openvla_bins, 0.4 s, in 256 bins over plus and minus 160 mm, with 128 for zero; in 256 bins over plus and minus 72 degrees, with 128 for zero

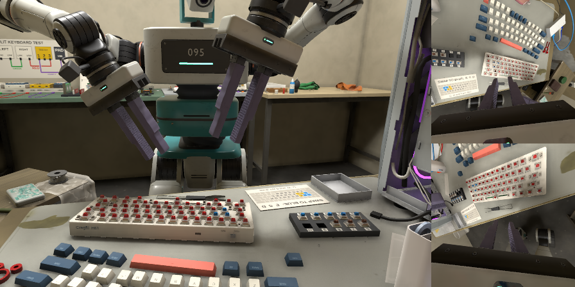R -125 13 580, 49 83 27, -82 34 46, 30. L 18 -19 468, -34 92 22, -89 -23 -40, 28. Base. Camera 270, 1 -96 -27

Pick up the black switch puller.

161 148 113 167 188 137 60 135 145 111 154 63 120 57 128 128 128
